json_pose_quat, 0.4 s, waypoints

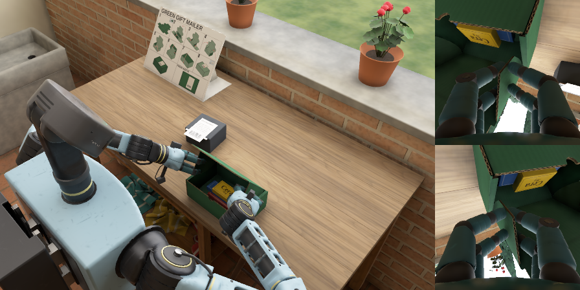R 472 -101 128, 69 42 -60, -25 91 34, 0, tips 18 -8 127, 19 6 128, -19 8 128, -19 -5 127. L 468 100 126, 70 -39 -60, 21 92 -34, 0, tips 19 8 129, 19 -9 130, -19 -9 131, -19 7 129. Base. Camera -116 -549 1045, 52 50 -69, 69 -72 0
{"right": {"position": [0.472, -0.101, 0.128], "rotation": [0.396, -0.046, 0.892, 0.213], "gripper": 0.000, "thumb": [0.018, -0.008, 0.127], "index": [0.019, 0.006, 0.128], "middle": [-0.019, 0.008, 0.128], "ring": [-0.019, -0.005, 0.127]}, "left": {"position": [0.468, 0.100, 0.126], "rotation": [0.400, 0.028, 0.893, -0.204], "gripper": 0.000, "thumb": [0.019, 0.008, 0.129], "index": [0.019, -0.009, 0.130], "middle": [-0.019, -0.009, 0.131], "ring": [-0.019, 0.007, 0.129]}, "base": [0.000, 0.000, 0.000]}

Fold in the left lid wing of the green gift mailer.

{"right": {"position": [0.473, -0.101, 0.128], "rotation": [0.398, -0.045, 0.891, 0.215], "thumb": [0.018, 0.001, 0.124], "index": [0.019, -0.017, 0.112], "middle": [-0.019, -0.018, 0.110], "ring": [-0.019, 0.016, 0.115]}, "left": {"position": [0.469, 0.099, 0.126], "rotation": [0.401, 0.028, 0.893, -0.204], "gripper": 0.006, "thumb": [0.019, 0.012, 0.129], "index": [0.019, -0.013, 0.130], "middle": [-0.019, -0.013, 0.130], "ring": [-0.019, 0.012, 0.129]}}
